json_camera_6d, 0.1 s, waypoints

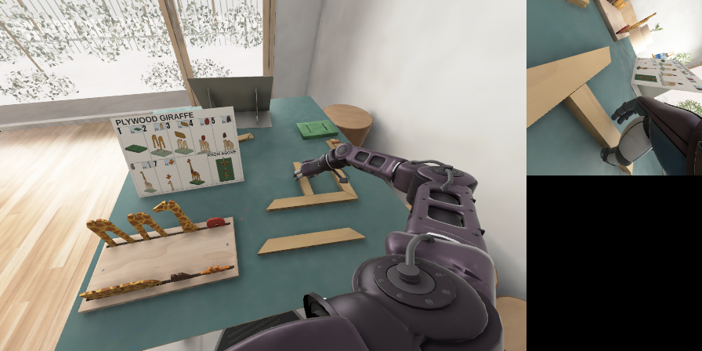R 176 9 740, -5 35 93, -100 6 -7, 47, tips 9 16 104, 18 74 105, 3 77 105, -8 34 55, -18 32 50. Base. Head -24 48. Camera 1382, 0 -67 -75
{"arm": {"position": [0.176, 0.009, 0.740], "rotation": [0.081, 0.934, -0.348, -0.995, 0.059, -0.075], "gripper": 0.047, "thumb": [0.009, 0.016, 0.104], "index": [0.018, 0.074, 0.105], "middle": [0.003, 0.077, 0.105], "ring": [-0.008, 0.034, 0.055], "little": [-0.018, 0.032, 0.050]}, "base": [0.000, 0.000, 0.000], "head": [-0.421, 0.839]}

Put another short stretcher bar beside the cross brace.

{"arm": {"position": [0.177, -0.014, 0.714], "rotation": [0.081, 0.928, -0.363, -0.995, 0.058, -0.075], "gripper": 0.046, "thumb": [0.009, 0.016, 0.104], "index": [0.018, 0.075, 0.105], "middle": [0.003, 0.077, 0.105], "ring": [-0.009, 0.034, 0.055], "little": [-0.018, 0.032, 0.050]}, "base": [0.000, 0.000, 0.001], "head": [-0.418, 0.839]}
